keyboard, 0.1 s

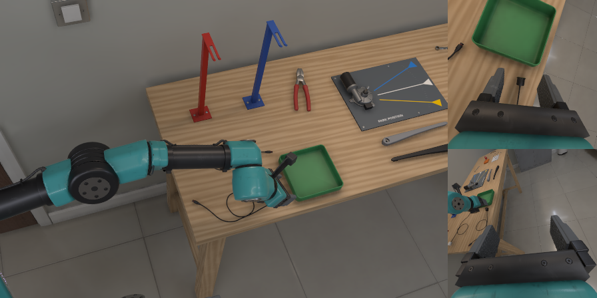R 81 1055 211, 85 37 38, 36 14 -92, 94. L 262 1203 606, 58 75 33, 50 -1 -87, 62. Camera 1267, 7 85 52, 100 -8 0

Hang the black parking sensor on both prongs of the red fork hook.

L> d1 f2 w1
